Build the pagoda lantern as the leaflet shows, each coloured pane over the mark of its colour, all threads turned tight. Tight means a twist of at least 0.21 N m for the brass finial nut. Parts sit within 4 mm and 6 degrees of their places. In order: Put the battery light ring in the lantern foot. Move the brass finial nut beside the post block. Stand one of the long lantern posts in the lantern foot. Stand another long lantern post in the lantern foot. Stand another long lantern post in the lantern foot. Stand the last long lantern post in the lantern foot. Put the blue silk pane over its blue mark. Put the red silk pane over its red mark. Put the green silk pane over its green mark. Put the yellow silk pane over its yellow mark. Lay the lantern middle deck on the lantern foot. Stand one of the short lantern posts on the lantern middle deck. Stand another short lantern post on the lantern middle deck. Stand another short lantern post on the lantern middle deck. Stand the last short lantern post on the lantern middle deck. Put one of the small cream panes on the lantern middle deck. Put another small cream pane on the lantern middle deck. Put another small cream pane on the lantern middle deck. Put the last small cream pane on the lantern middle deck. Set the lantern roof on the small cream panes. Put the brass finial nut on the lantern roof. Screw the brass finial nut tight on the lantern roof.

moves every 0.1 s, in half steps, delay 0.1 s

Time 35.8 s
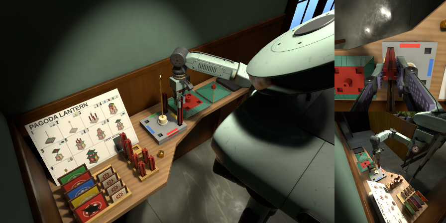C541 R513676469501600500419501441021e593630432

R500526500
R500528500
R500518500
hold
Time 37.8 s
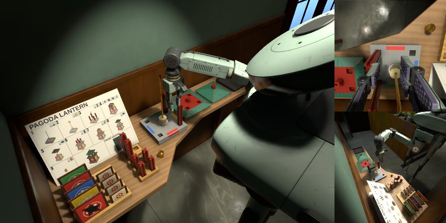C541 R503671457500600501420501440038e590627433

R423506426
R417506432
R414506437e424488522
R412506445e420484517
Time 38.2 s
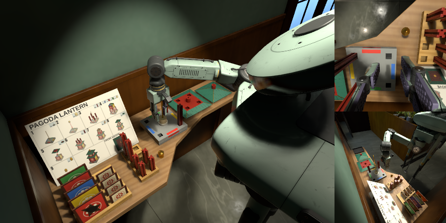C541 R486672441501600501420501440038e577625437

R409504450e414490516
R404506454e404494512
R401506459e403494507
R402506465e403500503
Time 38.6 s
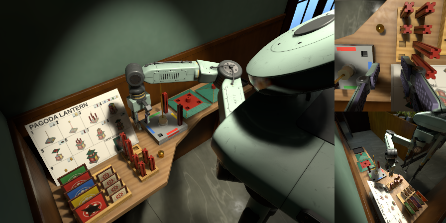C541 R466674430501600500420501440038e558622440

R410504472501498503500e409500497
R426504479e427500494
R449502488
R473500495
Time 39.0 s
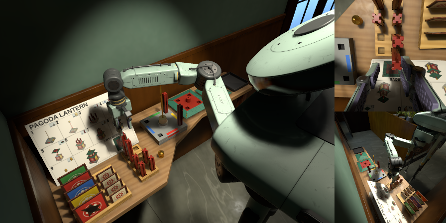C541 R448674424501600500420501440038e538622440

hold
hold
hold
hold
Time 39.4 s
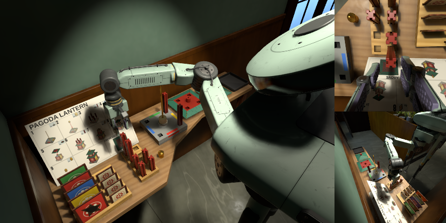C541 R446674424500600500420500440038e535622439

hold
R500514500
R500530500500502500500
R500544500
R500544500
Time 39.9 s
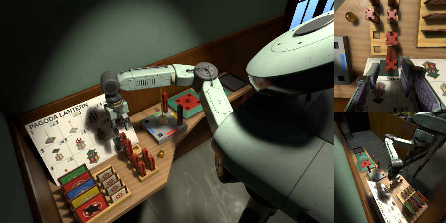C541 R446678424500600500420500440038e535624440

R500534500e501512503
R500520500500500500472
R500510500
R500506500
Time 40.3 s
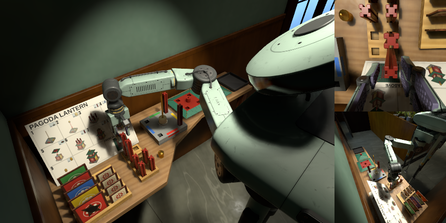C541 R446685424500600500420500440038e535627441

hold
hold
R500500500
hold
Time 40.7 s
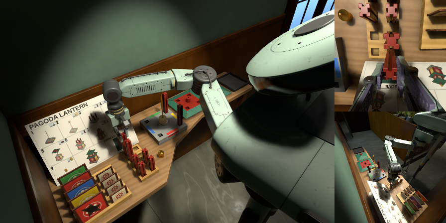C541 R446686424500600500420500440022e535627441

hold
hold
R500488500
R502472501
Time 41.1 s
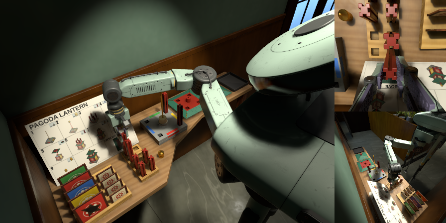C541 R446686424500600500420500440021e535627441

R509454508
R520448517
R545458538e548480501
R566474558e572488504
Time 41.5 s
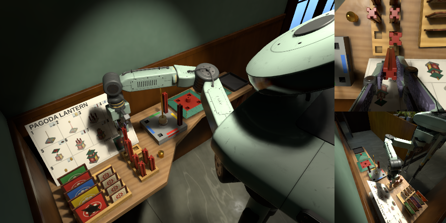C541 R448677426500600500420500440021e537624440

R572484571e575498503
R567488582e564502501
R553488590e547504500
R539488598e531504500
